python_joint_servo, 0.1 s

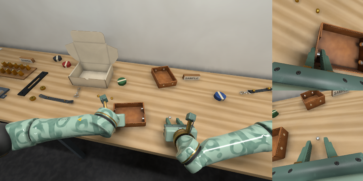R joints 70 42 -115 128 23 -107 -36, 438 -164 817, 82 -1 -57, -2 -100 0, 36. L joints 57 31 -83 118 55 -110 -59, 452 101 807, 52 2 -85, 5 -100 0, 16. Torso joints 296. Base. Head 0 48. Camera 161 0 1330, 67 0 -74, 0 -100 0
right.servo_j([1.218, 0.728, -2.008, 2.232, 0.399, -1.862, -0.628])
right.gripper.move(0.036)
left.servo_j([0.993, 0.548, -1.445, 2.063, 0.965, -1.919, -1.029])
left.gripper.move(0.016)
torso.move(0.296)
base.move(0.000, 0.000, 0.000)
head.move(-0.001, 0.838)

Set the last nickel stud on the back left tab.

right.servo_j([1.240, 0.712, -2.013, 2.165, 0.383, -1.781, -0.651])
left.servo_j([0.992, 0.547, -1.447, 2.059, 0.963, -1.917, -1.029])
left.gripper.move(0.000)
